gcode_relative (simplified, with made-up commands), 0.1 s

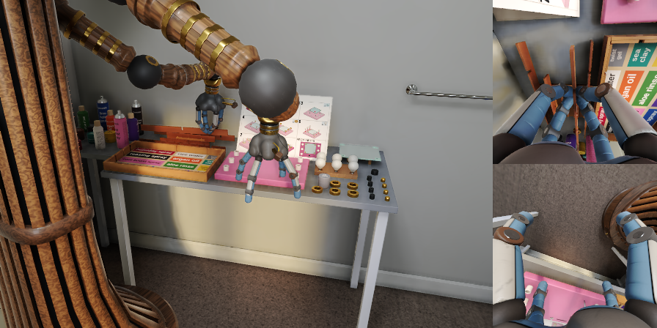R 410 -458 95, 0 0 -100, 0 100 0, 195, tips 0 -110 179, 109 0 179, 0 109 179, -109 0 179. L 728 35 99, 4 15 -99, -44 -88 -15, 5, tips 0 12 177, 12 -1 177, 1 -12 177, -12 2 177. Base. Camera -559 -1001 653, 77 50 -40, 55 -84 2

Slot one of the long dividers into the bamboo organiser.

T2 G91 G1 X-21.9 Y-8.5 Z-0.6 A0.2 B0.6 C0.0 S0.0
